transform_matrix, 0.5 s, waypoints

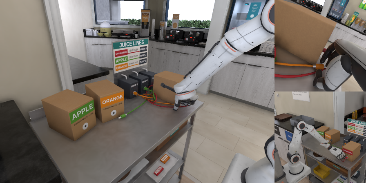R 550 -268 5, 28 -19 -94, 9 -97 23, 13, tips 24 43 154, 24 92 157, 9 61 105, -14 57 94, -31 55 84. Base. Camera 172 521 504, 62 -66 -44, -72 -69 2
matrix: 0.956 0.085 0.280 0.550 0.143 -0.970 -0.194 -0.268 0.255 0.226 -0.940 0.005; gripper: 0.013; thumb: 0.024 0.043 0.154; index: 0.024 0.092 0.157; middle: 0.009 0.061 0.105; ring: -0.014 0.057 0.094; little: -0.031 0.055 0.084
base: 0.000 0.000 0.000

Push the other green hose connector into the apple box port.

matrix: 0.956 0.085 0.279 0.550 0.143 -0.970 -0.195 -0.269 0.254 0.227 -0.940 0.004; gripper: 0.007; thumb: 0.024 0.047 0.154; index: 0.025 0.089 0.157; little: -0.030 0.055 0.084
